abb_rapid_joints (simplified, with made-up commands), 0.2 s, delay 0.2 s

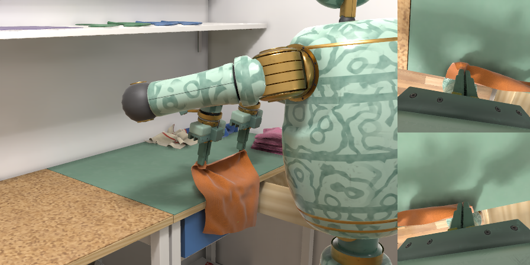R joints 64 18 -65 104 97 -130 108, 471 -47 897, 19 3 -98, 17 -98 0, 2. L joints 82 40 -89 121 98 -107 126, 432 147 895, 18 3 -98, 18 -98 1, 2. Torso joints 308. Base. Camera -598 1001 1312, 75 -61 -24, -63 -78 0
T_ROB_R: MoveAbsJ [63.5,18.1,-64.8,104.5,96.6,-130.2,108.2], v10, fine, tool0;
T_ROB_R: g_MoveTo 2.0;
T_ROB_L: MoveAbsJ [81.9,40.0,-88.6,120.7,98.1,-107.4,125.8], v10, fine, tool0;
T_ROB_L: g_MoveTo 2.4;
Set_torso [307.8];
Set_base [0.0,0.0,0.0];

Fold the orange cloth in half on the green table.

T_ROB_R: MoveAbsJ [63.3,14.6,-62.1,95.2,89.5,-125.3,97.8], v200, fine, tool0;
T_ROB_R: g_MoveTo 3.4;
T_ROB_L: MoveAbsJ [80.8,38.9,-86.8,112.9,95.4,-104.9,117.9], v200, fine, tool0;
T_ROB_L: g_MoveTo 3.7;
Set_base [0.1,0.0,0.0];
